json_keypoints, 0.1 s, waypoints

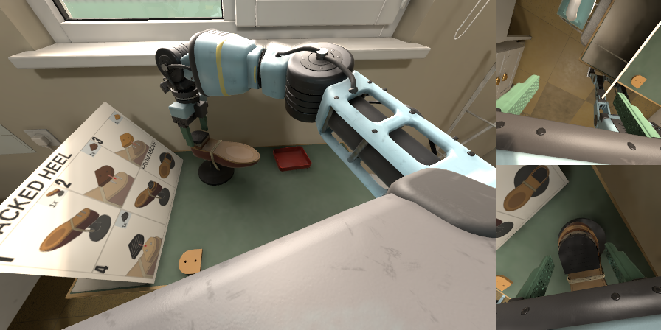R 585 -32 1082, 0 1 -100, 76 -65 0, 76. L 334 370 1243, 0 0 -100, 0 -100 0, 110. Base. Head -21 48. Camera 123 -28 1412, 63 -24 -74, -36 -93 0
{"right": {"points": [584.5, -32.5, 1201.5, 548.8, -0.3, 1081.6, 621.4, -63.1, 1081.5]}, "left": {"points": [334.5, 370.1, 1363.1, 334.1, 304.9, 1243.2, 334.2, 434.9, 1243.0]}, "base": [0.0, 0.0, 0.000], "head": [-0.367, 0.836]}

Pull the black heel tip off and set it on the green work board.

{"right": {"points": [584.8, -32.6, 1201.4, 562.2, -12.2, 1081.5, 607.9, -51.1, 1081.3]}, "left": {"points": [334.0, 369.6, 1363.5, 333.7, 304.4, 1243.5, 333.7, 434.4, 1243.4]}, "base": [0.1, 0.6, 0.001], "head": [-0.350, 0.832]}
